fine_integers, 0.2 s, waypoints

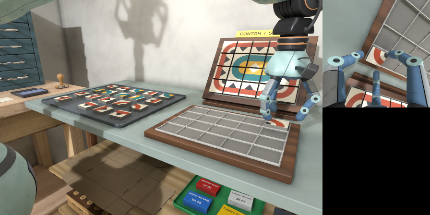R 488 -458 56, 1 -1 -100, 5 100 -1, 65, tips 0 -40 146, 35 20 147, -35 20 147. Base. Camera -68 -480 229, 78 54 -31, 56 -83 -1
48826,-45771,5617,777,31327,-150,6460,0,-4037,14620,3498,2017,14677,-3479,2002,14688,0,0,0

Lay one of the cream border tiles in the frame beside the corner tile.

48571,-43342,6708,606,31340,-142,6528,0,-4093,14623,3534,2058,14668,-3529,2020,14689,42,0,5
